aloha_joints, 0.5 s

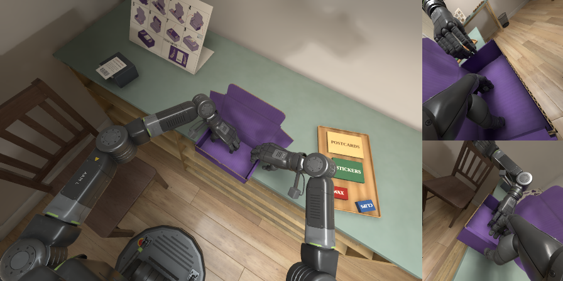R joints 95 29 -73 56 118 -78 -63, 624 -123 889, 0 14 -99, 3 99 14, 30, tips 15 24 124, 21 69 126, 4 69 125, -12 70 122, -27 72 109. L joints 94 15 -80 47 112 -71 -61, 641 40 817, 1 0 -100, -4 100 0, 73, tips 15 -4 125, 21 -92 126, 4 -92 125, -13 -94 122, -28 -94 108. Torso joints 172. Base. Camera 319 -62 1602, 37 18 -91, 54 -84 5
[1.636, 0.256, -1.400, 0.816, 1.948, -1.247, -1.070, 0.76, 0.015, -0.004, 0.125, 0.021, -0.092, 0.126, 0.004, -0.092, 0.125, -0.013, -0.094, 0.122, -0.028, -0.094, 0.108, 1.661, 0.505, -1.266, 0.979, 2.059, -1.369, -1.107, 0.32, 0.015, 0.024, 0.124, 0.021, 0.069, 0.126, 0.004, 0.069, 0.125, -0.012, 0.070, 0.122, -0.027, 0.072, 0.109, 0.172, 0.000, 0.000, 0.000]

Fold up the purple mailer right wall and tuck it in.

[1.622, 0.253, -1.410, 0.807, 1.941, -1.246, -1.078, 0.79, 0.015, -0.002, 0.125, 0.021, -0.092, 0.126, 0.004, -0.093, 0.126, -0.013, -0.094, 0.122, -0.028, -0.095, 0.107, 1.669, 0.513, -1.273, 0.973, 2.034, -1.392, -1.114, 0.31, 0.015, 0.024, 0.124, 0.021, 0.070, 0.126, 0.004, 0.070, 0.125, -0.012, 0.070, 0.122, -0.027, 0.072, 0.109, 0.171, 0.000, 0.000, 0.000]
